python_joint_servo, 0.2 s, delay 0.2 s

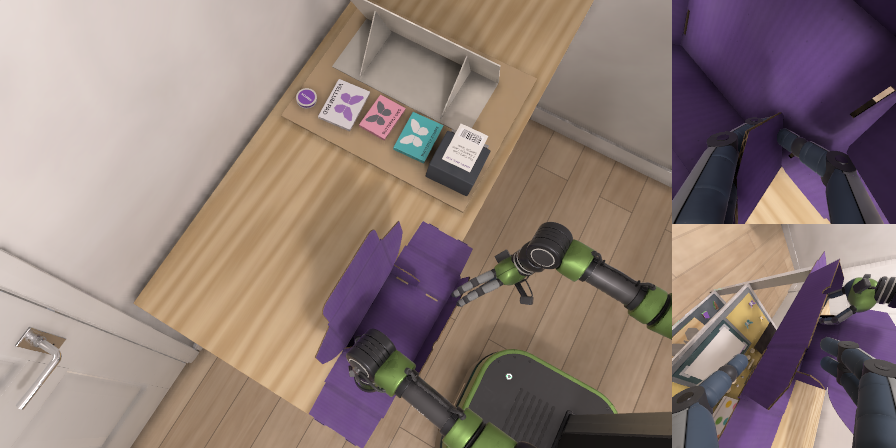R joints 5 -15 102 15 -79 -63, 438 -123 860, 47 70 -54, 30 45 84, 79, tips 0 -49 145, 12 47 147, -12 48 146. L joints -11 20 62 -10 -92 -43, 585 101 814, 26 -35 -90, -52 73 -43, 0, tips 0 1 141, 12 -12 147, -12 -12 147. Torso joints 725. Base. Camera 556 267 2144, 17 -29 -94, -86 -50 0
right.servo_j([0.092, -0.261, 1.778, 0.266, -1.379, -1.103])
right.gripper.move(0.079)
right.move_thumb(0.000, -0.049, 0.145)
right.move_index(0.012, 0.047, 0.147)
right.move_middle(-0.012, 0.048, 0.146)
left.servo_j([-0.188, 0.346, 1.088, -0.174, -1.614, -0.753])
left.gripper.move(0.000)
left.move_thumb(0.000, 0.001, 0.141)
left.move_index(0.012, -0.012, 0.147)
left.move_middle(-0.012, -0.012, 0.147)
torso.move(0.725)
base.move(0.000, 0.000, 0.000)

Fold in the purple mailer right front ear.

right.servo_j([0.087, -0.252, 1.765, 0.260, -1.376, -1.095])
right.gripper.move(0.080)
right.move_index(0.012, 0.048, 0.147)
right.move_middle(-0.012, 0.048, 0.147)
left.servo_j([-0.195, 0.372, 0.996, -0.178, -1.563, -0.735])
left.move_thumb(0.000, -0.004, 0.140)
left.move_index(0.012, 0.003, 0.143)
left.move_middle(-0.012, 0.000, 0.142)
torso.move(0.724)
